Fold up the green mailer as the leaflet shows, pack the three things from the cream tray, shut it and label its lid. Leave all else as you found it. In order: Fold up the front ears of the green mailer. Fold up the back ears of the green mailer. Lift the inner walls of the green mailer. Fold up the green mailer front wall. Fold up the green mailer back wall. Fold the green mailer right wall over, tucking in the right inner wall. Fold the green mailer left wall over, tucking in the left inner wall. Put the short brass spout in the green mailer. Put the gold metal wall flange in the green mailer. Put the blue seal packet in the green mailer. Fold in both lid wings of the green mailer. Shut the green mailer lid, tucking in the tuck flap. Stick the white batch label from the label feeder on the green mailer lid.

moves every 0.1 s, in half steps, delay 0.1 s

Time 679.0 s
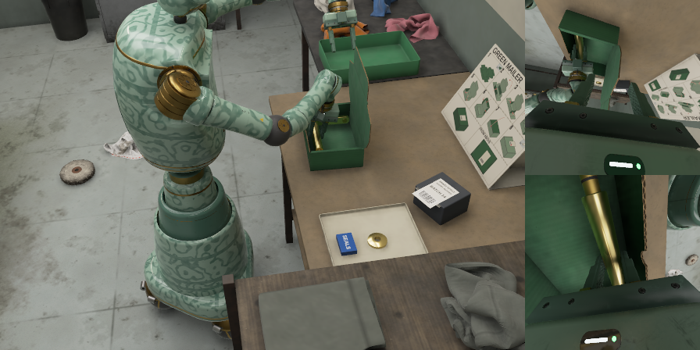C542 R529817652482598502402482494029e496763593 L557765704509577436599499513060e483728756

R500518500
R500510500
R498504499501500498510
R498502499498500499509
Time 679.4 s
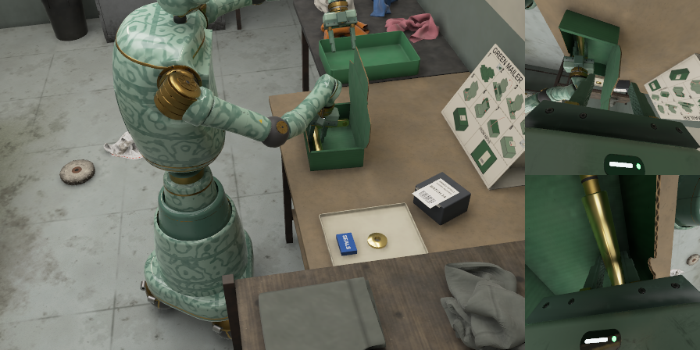C542 R529821652483598503402483494029e495764594 L557765703509577436599499513060e483728756

R498500499
hold
hold
hold
R507450498
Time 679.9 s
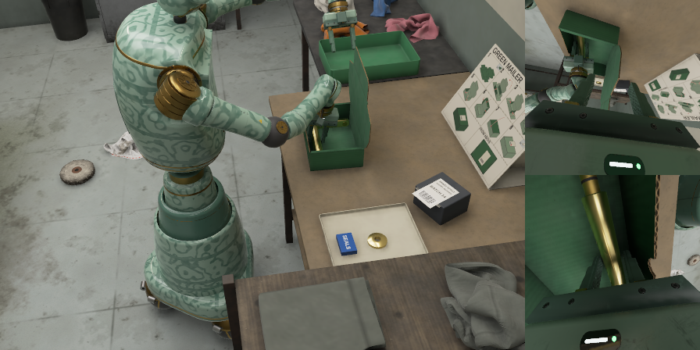C542 R529821652483599502402483494038e495764593 L557765704509577436599499513060e483728756

R515402494500500500534
R518388481500502500500
R513408459500506500500
R504440420500512500500e517484418
